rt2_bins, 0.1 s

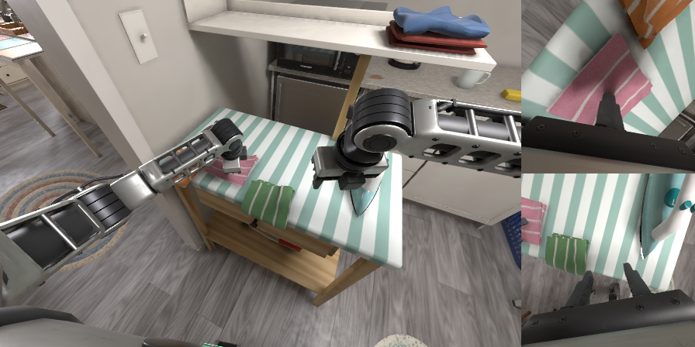R 408 -102 1017, 30 1 -95, 18 -98 5, 54. L 556 169 877, 39 10 -92, 89 24 40, 0. Base. Head 9 49. Camera 117 12 1355, 65 10 -75, 15 -99 0

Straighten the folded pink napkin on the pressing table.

0 128 128 128 128 128 128 129 122 130 128 128 128 128 254 128 128 128 128 128
